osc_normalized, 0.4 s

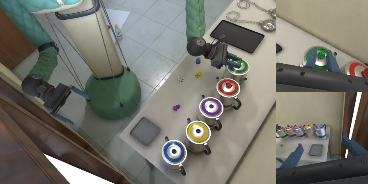R 667 117 281, 49 82 -30, 86 -51 5, 110. L 488 814 153, 33 86 -39, 93 -36 0, 26. Camera 1045 438 981, -51 -10 -86, 9 98 -16

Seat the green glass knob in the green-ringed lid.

[0.000, 0.000, 0.000, 0.000, 0.000, 0.000, -1.00, -0.004, 0.000, -0.003, 0.000, 0.000, 0.000, 0.34]
